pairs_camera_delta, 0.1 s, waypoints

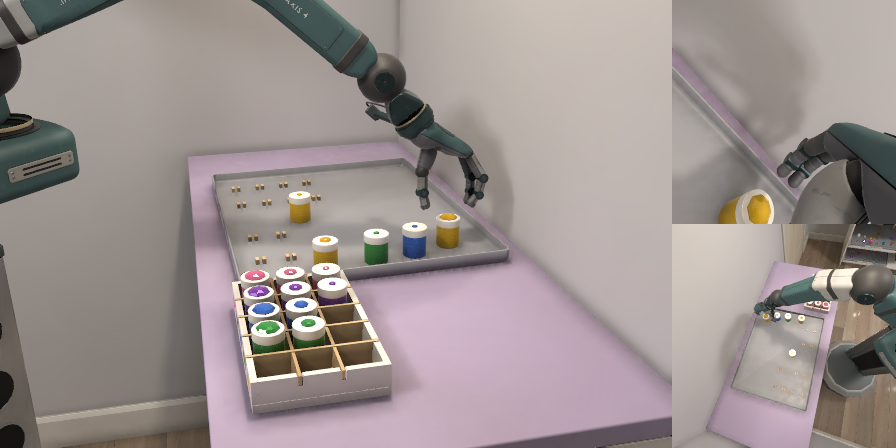R 186 -41 1235, 4 96 27, 97 -10 20, 62, tips 15 9 124, 21 85 126, 4 85 126. Base. Camera 504, -2 -93 -37

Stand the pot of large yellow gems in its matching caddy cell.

position x=+0 y=+0 z=+1 rotation rx=+0.2 ry=+0.2 rz=-0.4 grip=+1 thumb thumb_x=+0 thumb_y=+0 thumb_z=+0 index index_x=+0 index_y=+0 index_z=+0 middle middle_x=+0 middle_y=+1 middle_z=+0 | base forward=+0 left=+0 turn_left=+0.0
